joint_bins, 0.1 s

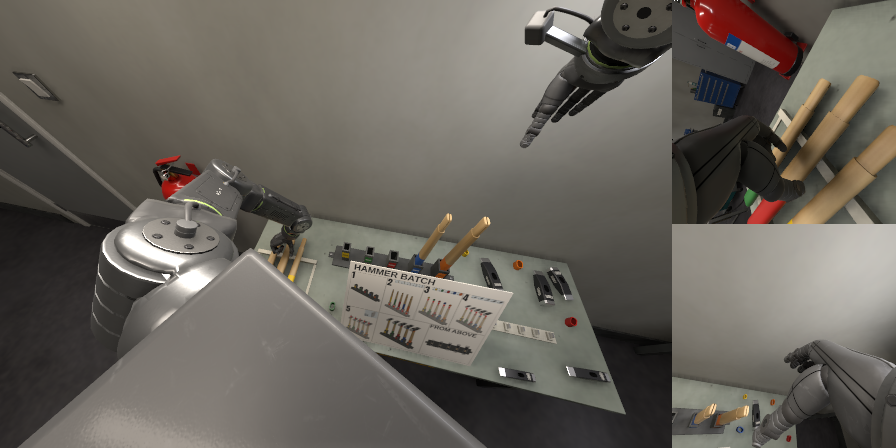R joints 117 16 -96 86 81 -81 71, 569 7 627, 0 0 -100, 100 0 0, 81, tips 13 -10 103, 18 89 104, 3 90 105, -11 90 102, -24 88 86. L joints 47 53 -107 66 74 -67 135, 295 452 59, -26 -27 -93, 44 -89 14, 28, tips 13 -11 105, 13 -67 105, 5 -37 62, -8 -34 55, -18 -33 50. Torso joints 895. Base. Head 39 55. Camera 110 47 834, 44 36 -82, 63 -78 0

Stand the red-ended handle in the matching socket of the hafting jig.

128 128 128 128 128 128 128 255 128 128 128 128 128 128 128 128 128 128 128 128 128 128 128 126 123 127 120 130 131 126 72 128 126 128 128 130 128 128 128 128 128 128 128 128 128 128 128 128 128 128 128 128
